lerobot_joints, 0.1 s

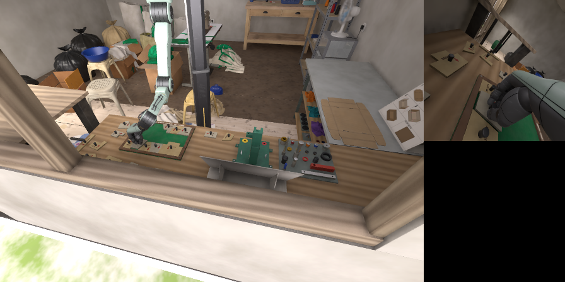R joints -76 23 71 -40 -108 101, 333 451 41, 4 -9 -100, 83 -55 8, 6, tips 19 43 148, 30 68 150, 8 68 149, -13 51 69. Torso joints 738. Base. Camera -7 1377 886, -10 -71 -70, -99 16 -2
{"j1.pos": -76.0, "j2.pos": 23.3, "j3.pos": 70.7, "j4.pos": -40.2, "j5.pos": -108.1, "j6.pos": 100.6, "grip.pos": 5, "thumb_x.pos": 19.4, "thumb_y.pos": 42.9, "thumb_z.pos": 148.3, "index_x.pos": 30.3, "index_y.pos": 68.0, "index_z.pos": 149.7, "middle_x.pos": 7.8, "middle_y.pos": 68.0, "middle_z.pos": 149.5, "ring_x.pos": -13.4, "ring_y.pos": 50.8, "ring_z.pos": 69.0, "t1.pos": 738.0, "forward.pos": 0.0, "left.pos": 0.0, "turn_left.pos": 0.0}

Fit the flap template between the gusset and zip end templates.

{"j1.pos": -76.0, "j2.pos": 23.8, "j3.pos": 69.9, "j4.pos": -40.1, "j5.pos": -107.8, "j6.pos": 100.9, "grip.pos": 0, "thumb_x.pos": 19.7, "thumb_y.pos": 48.1, "thumb_z.pos": 146.9, "index_x.pos": 29.9, "index_y.pos": 65.1, "index_z.pos": 148.9, "middle_x.pos": 8.0, "middle_y.pos": 65.6, "middle_z.pos": 148.4, "ring_x.pos": -13.4, "ring_y.pos": 50.4, "ring_z.pos": 69.5, "t1.pos": 738.0, "forward.pos": 0.0, "left.pos": 0.0, "turn_left.pos": 0.0}
